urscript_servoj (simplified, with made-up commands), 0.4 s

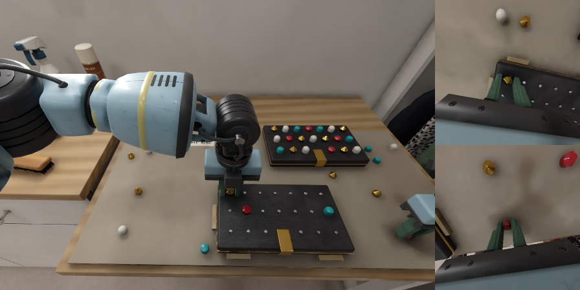R joints 74 88 -61 126 -97 82 -142, 351 -420 30, -1 1 -100, -1 -100 -1, 18. L joints 121 8 -102 96 -85 78 -94, 438 -30 59, 0 0 -100, -2 -100 0, 25. Torso joints 426. Base. Head 0 46. Camera 185 0 476, 70 0 -72, 0 -100 0
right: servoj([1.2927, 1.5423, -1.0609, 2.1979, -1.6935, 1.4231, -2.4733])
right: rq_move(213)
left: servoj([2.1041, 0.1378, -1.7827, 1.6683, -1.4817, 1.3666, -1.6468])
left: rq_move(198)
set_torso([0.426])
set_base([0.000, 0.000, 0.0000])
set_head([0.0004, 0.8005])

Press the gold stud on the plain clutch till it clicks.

right: servoj([1.3962, 1.4477, -0.9414, 2.2945, -1.5937, 1.6381, -2.3087])
right: rq_move(255)
left: servoj([2.1305, 0.1450, -1.7558, 1.6710, -1.4538, 1.3941, -1.6531])
left: rq_move(255)
